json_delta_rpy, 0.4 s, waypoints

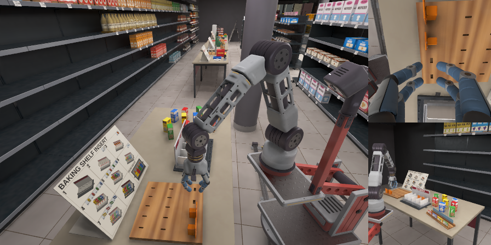R 764 135 126, 0 0 -100, 96 -27 0, 27, tips 19 -22 147, 18 22 146, -18 22 147, -18 -22 146. Base. Camera 880 684 747, -13 -86 -49, -99 16 -4

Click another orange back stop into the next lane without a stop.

{"arm": {"position": {"x": 11.6, "y": 64.5, "z": -12.9}, "rotation": {"roll": 0.5, "pitch": -0.2, "yaw": 0.5}, "thumb": {"thumb_x": 0.0, "thumb_y": 0.3, "thumb_z": -0.2}, "index": {"index_x": 0.0, "index_y": 0.9, "index_z": -0.1}, "middle": {"middle_x": 0.0, "middle_y": 0.4, "middle_z": -0.4}, "ring": {"ring_x": 0.0, "ring_y": 0.7, "ring_z": -0.2}}, "base": {"forward": 0.0, "left": 0.1, "turn_left": 0.0}}
